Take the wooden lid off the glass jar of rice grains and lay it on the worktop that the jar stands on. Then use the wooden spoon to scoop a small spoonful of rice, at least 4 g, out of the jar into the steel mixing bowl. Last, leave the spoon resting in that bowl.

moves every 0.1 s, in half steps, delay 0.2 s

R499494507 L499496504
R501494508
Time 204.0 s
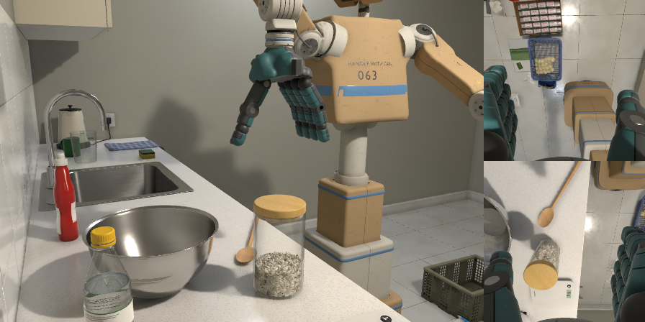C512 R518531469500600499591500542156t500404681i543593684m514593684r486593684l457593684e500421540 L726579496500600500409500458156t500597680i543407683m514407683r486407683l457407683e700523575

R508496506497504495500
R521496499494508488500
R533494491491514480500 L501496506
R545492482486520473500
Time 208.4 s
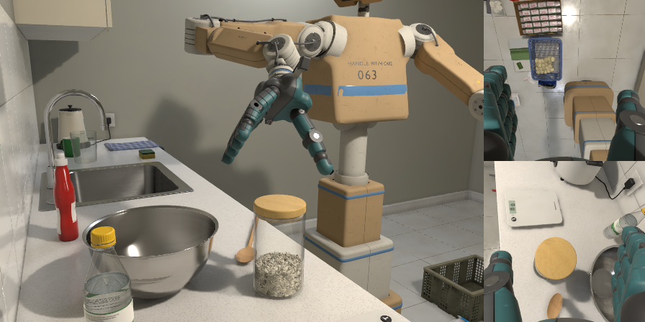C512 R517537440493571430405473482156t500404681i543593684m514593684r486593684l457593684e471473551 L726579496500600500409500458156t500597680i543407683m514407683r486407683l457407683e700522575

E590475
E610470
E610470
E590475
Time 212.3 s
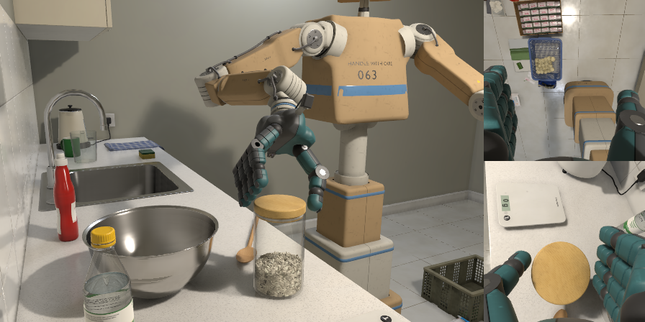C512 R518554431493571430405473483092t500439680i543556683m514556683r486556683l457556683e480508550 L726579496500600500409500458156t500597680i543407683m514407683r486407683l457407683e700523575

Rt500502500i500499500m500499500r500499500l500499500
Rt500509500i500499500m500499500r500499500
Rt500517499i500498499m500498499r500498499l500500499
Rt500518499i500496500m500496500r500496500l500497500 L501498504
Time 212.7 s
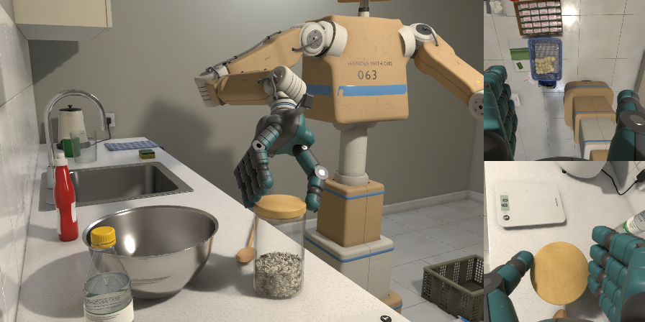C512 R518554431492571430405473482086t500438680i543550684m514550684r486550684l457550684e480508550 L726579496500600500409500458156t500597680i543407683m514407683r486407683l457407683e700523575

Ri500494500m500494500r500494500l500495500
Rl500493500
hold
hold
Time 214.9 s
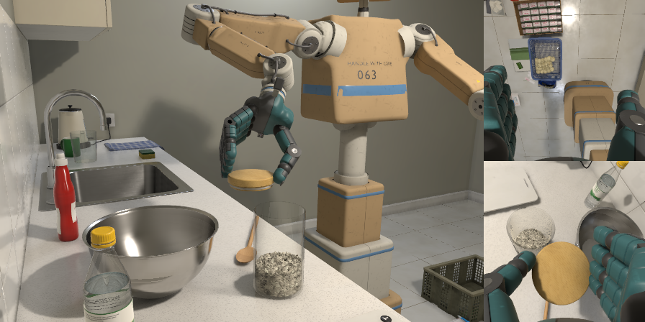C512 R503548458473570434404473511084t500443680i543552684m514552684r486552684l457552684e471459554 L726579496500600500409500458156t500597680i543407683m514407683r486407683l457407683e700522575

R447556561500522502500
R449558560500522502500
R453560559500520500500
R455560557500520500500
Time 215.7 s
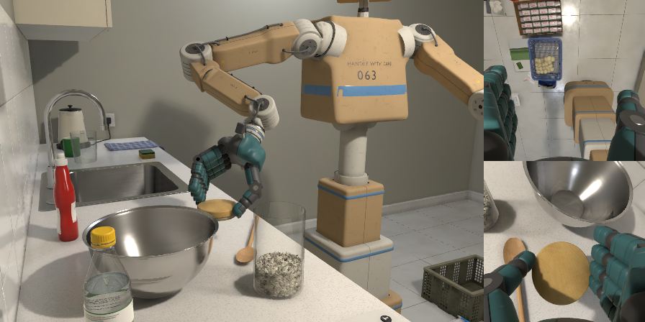C512 R482576483455571446412474539084t500443680i543552684m514552684r486552684l457552684e465494578 L726579496500600500409500458156t500597680i543407683m514407683r486407683l457407683e700522575

R474550529498502500500
R484542519
R496526509
R501514504
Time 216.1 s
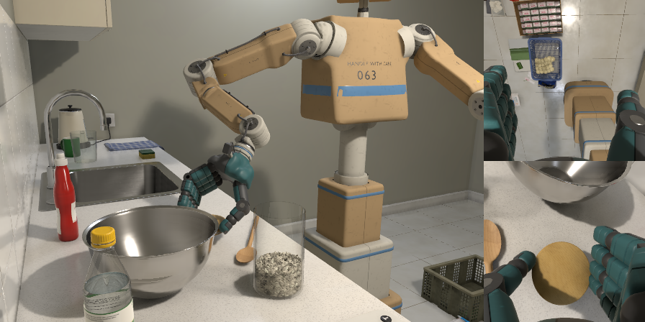C512 R476588489453571447413473542084t500443680i543552684m514552684r486552684l457552684e468506588 L726579496500600500409500458156t500597680i543407683m514407683r486407683l457407683e700522575

R500504502
hold
R501496504
hold
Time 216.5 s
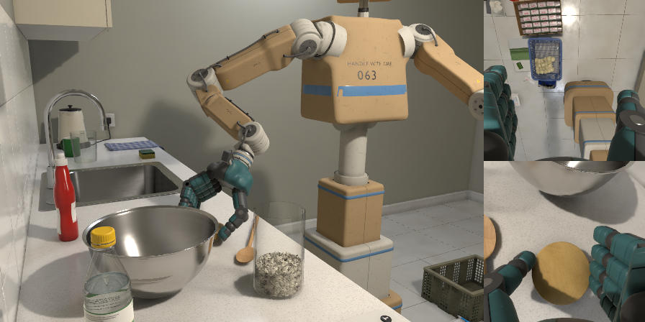C512 R476591489453571447413473542084t500443680i543552684m514552684r486552684l457552684e469509590 L726579496500600500409500458156t500597680i543407683m514407683r486407683l457407683e700522575

hold
R501498504
R500502502
R500506502
R501506504
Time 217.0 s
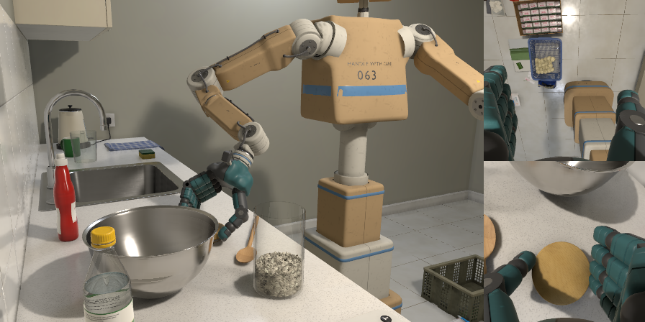C512 R476592489453571447413473542084t500443680i543552684m514552684r486552684l457552684e470510590 L726579496500600500409500458156t500597680i543407683m514407683r486407683l457407683e700522575

R501504504
R501496504
hold
R499496502
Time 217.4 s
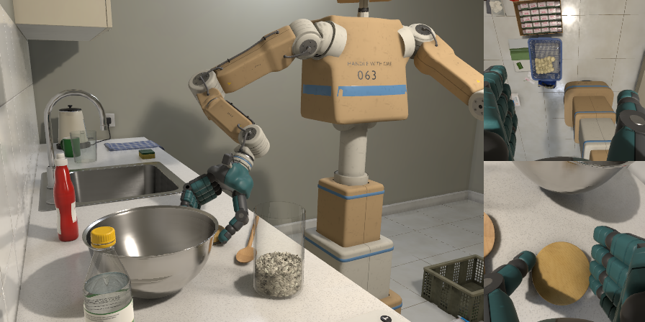C512 R477593490453571447413473542084t500443680i543552684m514552684r486552684l457552684e470512591 L726579496500600500409500458156t500597680i543407683m514407683r486407683l457407683e700522575

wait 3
Rt500512499i500494499m500495499r500495499l500494499
Rt500505500i500498500m500498500r500498500l500498500
Rt500499500i500501500m500501500r500501500l500501500
Rt500499500
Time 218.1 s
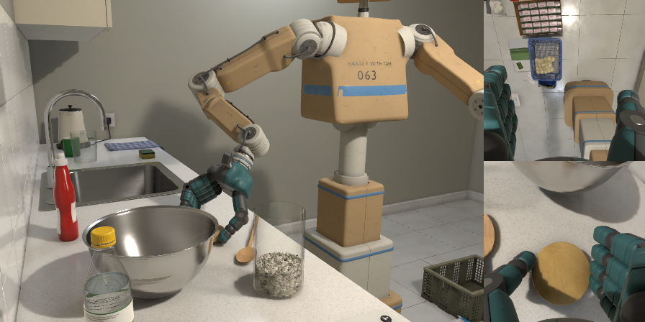C512 R476593490453571447413473542084t500442680i543552684m514552684r486552684l457552684e470511591 L726579496500600500409500458156t500597680i543407683m514407683r486407683l457407683e700522575

Rt500499500i500502500m500502500r500502500l500502500
Rt500498500i500503500m500502500r500502500l500503500
Rt500496500i500505500m500505500r500505500l500506500
Rt500493500i500507500m500507500r500507500l500509500
Rt500494500l500507500
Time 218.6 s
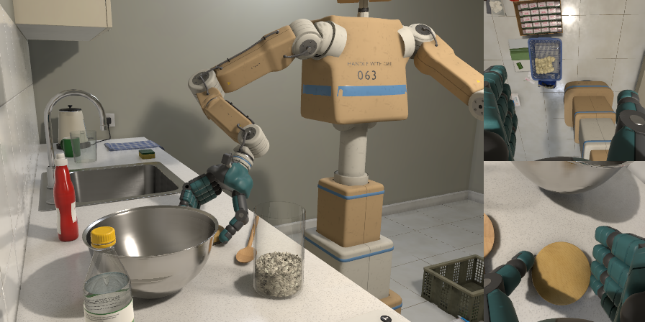C512 R476593489453571447413473542090t500439680i543555684m514555684r486555684l457555684e470511591 L726579496500600500409500458156t500597680i543407683m514407683r486407683l457407683e700522575

Rt500497500l500504500
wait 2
Rt500501500
R500492502
R500488502
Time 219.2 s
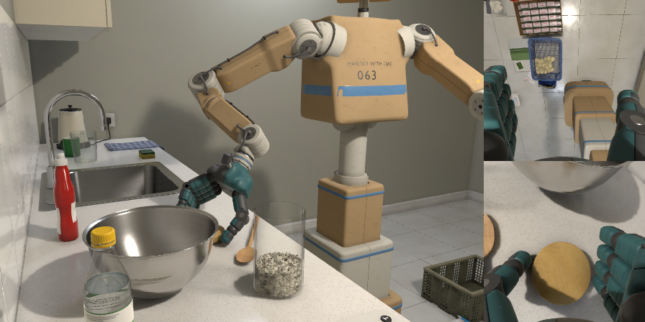C512 R476593490453571447413473542100t500435680i543561684m514561684r486561684l457561684e470511591 L726579496500600500409500458156t500597680i543407683m514407683r486407683l457407683e700522575

R501476504502500501500
R501462506502498501500t500502500i500499500m500499500r500499500l500499500
R506456507510486506500t500508500i500493500m500493500r500493500l500493500
R509456510521476511500t500512500i500489500m500489500r500489500l500489500
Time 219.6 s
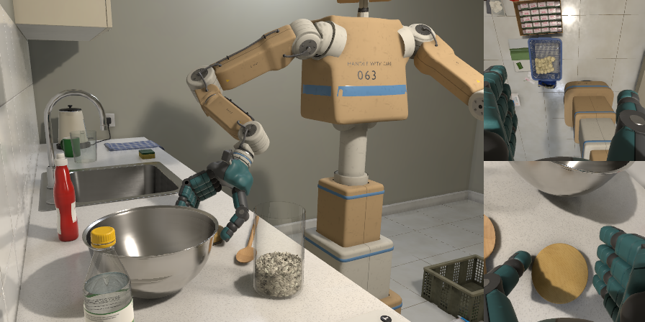C512 R476588490453571447413473541100t500435680i543561684m514561684r486561684l457561684e468505588 L726579496500600500409500458156t500597680i543407683m514407683r486407683l457407683e700522575

R514464515534462518500t500512500i500489500m500489500r500489500l500489500
R517472516543450522500t500512500i500488500m500488500r500488500l500488500
R519482518545444524500t500512500i500488500m500488500r500488500l500488500
R519490520545442524500t500512500i500488500m500488500r500488500l500488500
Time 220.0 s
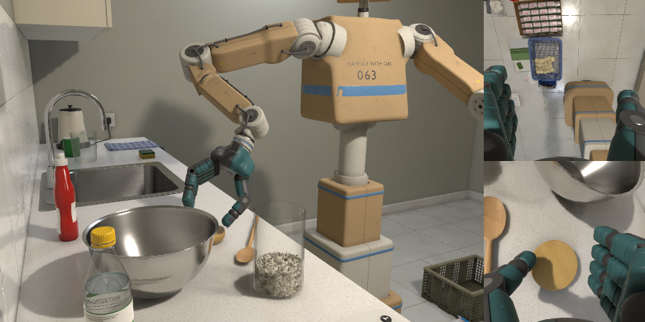C512 R479582492458577452411456508078t500446680i543550684m514550684r486550684l457550684e463486579 L726579496500600500409500458156t500597680i543407683m514407683r486407683l457407683e700522575

R520496522545440522500t500512500i500488500m500488500r500488500l500488500
R522496521544438518500t500512500i500487500m500487500r500487500l500487500
R522498521541436516500t500512500i500488500m500488500r500488500l500488500
R522498521539436515500t500512500i500494500m500494500r500494500l500494500
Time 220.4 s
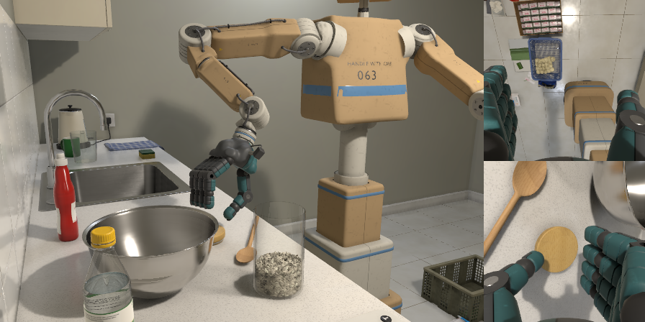C512 R484581495464585461428449453052t500458680i543535684m514535684r486535684l457535684e464474571 L726579496500600500409500458156t500597680i543407683m514407683r486407683l457407683e700522575

R524498523538434513500t500501500i500499500m500499500r500499500l500499500
R524498523535432510500t500505499i500497499m500497499r500497499l500497499
R524498523533432508500t500503500i500498500m500498500r500498500l500498500
R524498523533430506500t500505499i500497499m500497499r500497499l500497499
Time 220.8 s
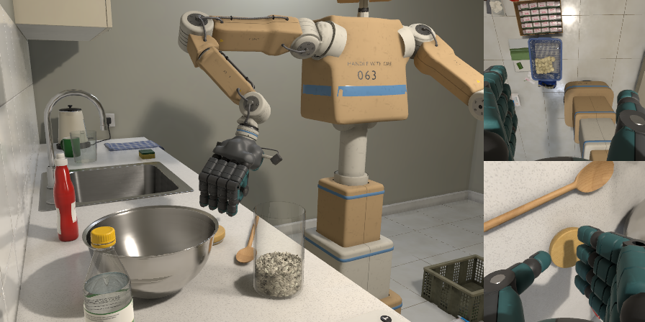C512 R489583500473592471469463413039t500465680i543529684m514529684r486529684l457529684e465467566 L726579496500600500409500458156t500597680i543407683m514407683r486407683l457407683e700522575

R526500520530430505500t500509498i500496499m500496499r500496499l500496499
R526500520530428503500t500502500i500499500m500499500r500499500l500499500
R528500522527426501500t500503500i500499500m500499500r500499500l500499500
R528498522525426500500t500499501i500502501m500502501r500502501l500502501
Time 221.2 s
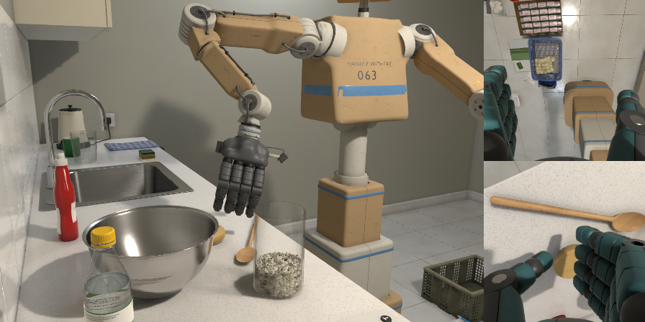C512 R495584503482596480521484404029t500471679i543526683m514526683r486526683l457526683e466465564 L726579496500600500409500458156t500597680i543407683m514407683r486407683l457407683e700523575

R530500521522426497500t500499501
R528502522519426495500i500501500m500501500r500501500l500501500
R530502519517426494500
R530502519515426492500
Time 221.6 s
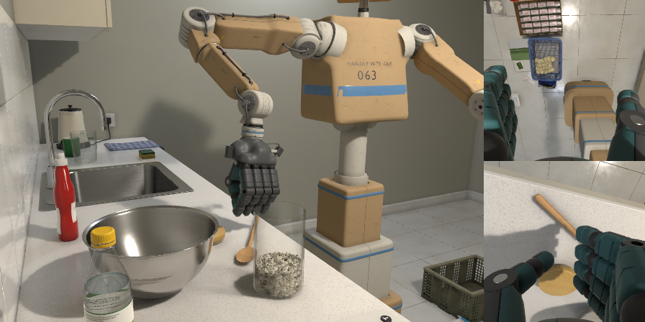C512 R502586507492599490570498429031t500470680i543527684m514527684r486527684l457527684e466468565 L726579496500600500409500458156t500597680i543407683m514407683r486407683l457407683e700522575

R527506518512430491500
R525510516510440491500
R518510512506458492500
R510508508503476495500
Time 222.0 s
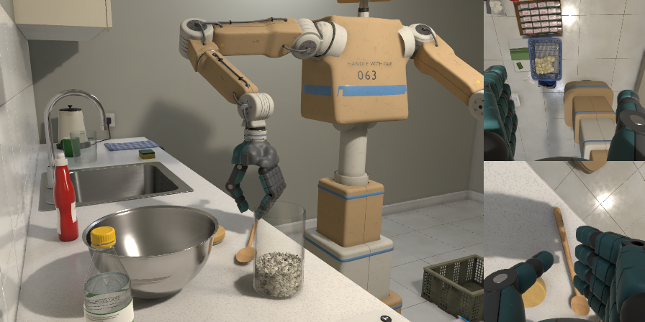C512 R509588510502600498596498473032t500470680i543527683m514527683r486527683l457527683e465477568 L726579496500600500409500458156t500597680i543407683m514407683r486407683l457407683e700522575

R505502505501490498500
hold
hold
hold
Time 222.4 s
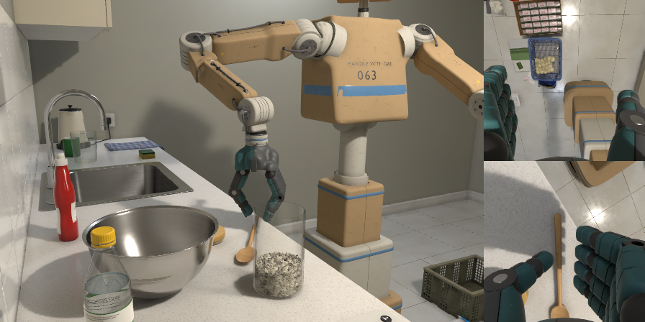C512 R511590511504600500599496484032t500470680i543527683m514527683r486527683l457527683e465483570 L726579496500600500409500458156t500597680i543407683m514407683r486407683l457407683e700522575

R499496504
R497496505
R495500505
R491504506500498500500
R492510508
R494512508
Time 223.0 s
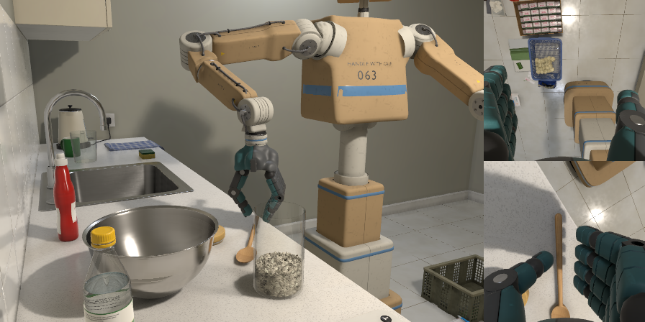C512 R510591511504600500599496484032t500470680i543527683m514527683r486527683l457527683e464483571 L726579496500600500409500458156t500597680i543407683m514407683r486407683l457407683e700522575

R497510505
R499504504
R501500504499500502500
hold
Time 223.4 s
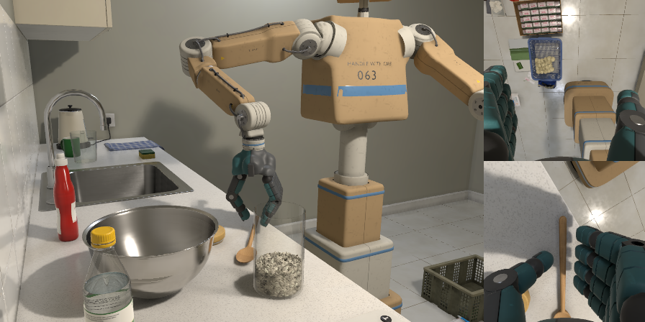C512 R509594512504600500599496485032t500470680i543527683m514527683r486527683l457527683e465488573 L726579496500600500409500458156t500597680i543407683m514407683r486407683l457407683e700522575

hold
R499494504
hold
hold
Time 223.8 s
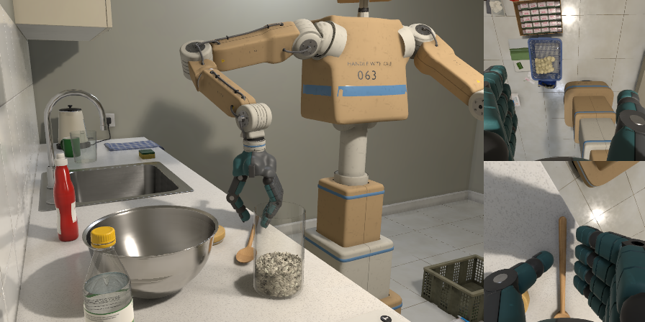C512 R509594512503600499599497485032t500470680i543527683m514527683r486527683l457527683e465489573 L726579496500600500409500458156t500597680i543407683m514407683r486407683l457407683e700522575

hold
hold
R500496502
R502496500
hold
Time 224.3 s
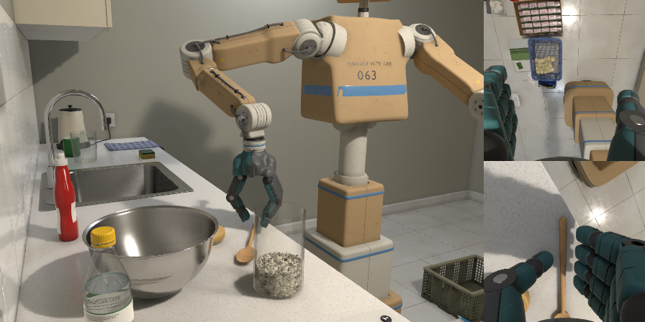C512 R509594512503600500599497485032t500470680i543527683m514527683r486527683l457527683e465489573 L726579496500600500409500458156t500597680i543407683m514407683r486407683l457407683e700522575

hold
R499496504
R499500504
R499504504
R500506502
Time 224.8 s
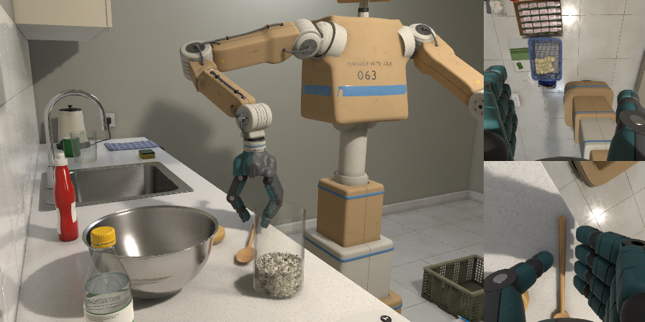C512 R509594512503600500599497485032t500470680i543527683m514527683r486527683l457527683e465490574 L726579496500600500409500458156t500597680i543407683m514407683r486407683l457407683e700522575

R500506502
R500506502
R501506504
R501506504
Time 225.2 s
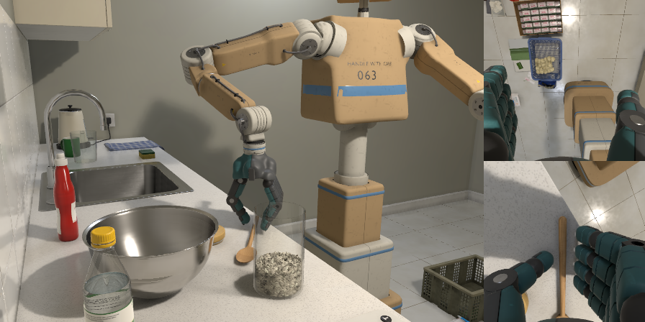C512 R509597512503600500599497485032t500470680i543527683m514527683r486527683l457527683e466494575 L726579496500600500409500458156t500597680i543407683m514407683r486407683l457407683e700522575

R499506502
R501496504
R501494504
hold
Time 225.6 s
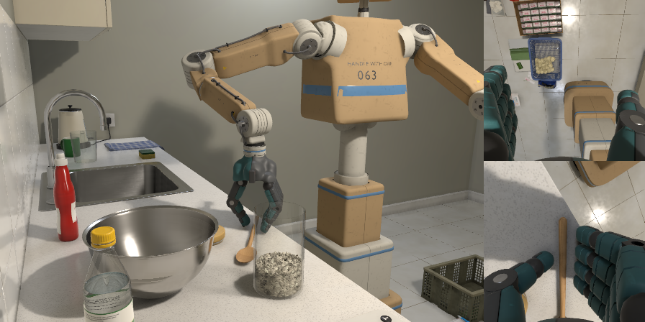C512 R509598512503600500599497485031t500470680i543527683m514527683r486527683l457527683e466496576 L726579497500600500409500458156t500597680i543407683m514407683r486407683l457407683e700522575

hold
hold
hold
R510496506500504498500t500505500i500495500m500495500r500495500l500495500
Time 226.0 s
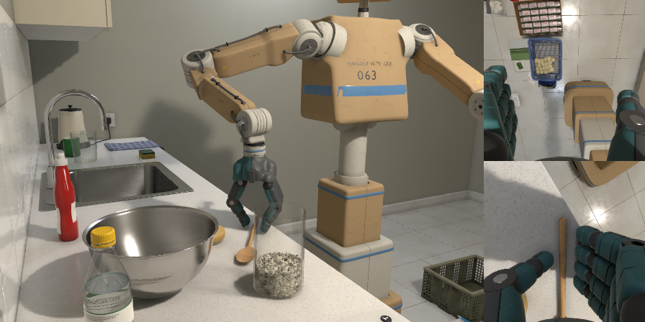C512 R509598512503600500599497485031t500470680i543527683m514527683r486527683l457527683e466496576 L726579496500600500409500458156t500597680i543407683m514407683r486407683l457407683e700522575

R520496507500508498500
R539496507500514500500t500505500
R555496507500520500500t500505500i500496500m500496500r500496500l500496500
R565496504498524500500t500505500i500496500m500496500r500496500l500496500
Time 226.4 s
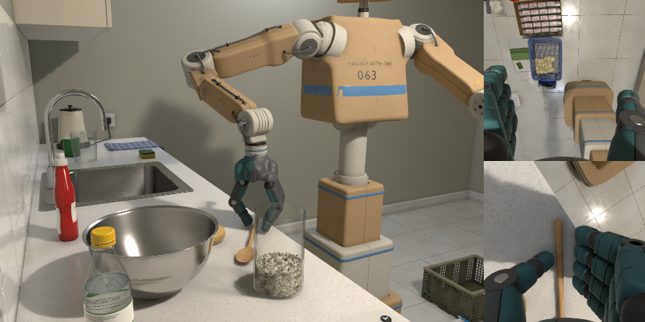C512 R512598512504600499598496481025t500473680i543523683m514523683r486523683l457523683e467500577 L726579496500600500409500458156t500597680i543407683m514407683r486407683l457407683e700522575

R567496504498526500500t500501500i500500501m500500501r500500501l500500501
R566498502496528491500t500504499i500499500m500499500r500499500l500499500
R561500497493528481500t500505498i500498499m500498499r500498499l500498499
R548502492490528478500t500504499i500498499m500498499r500498499l500498499
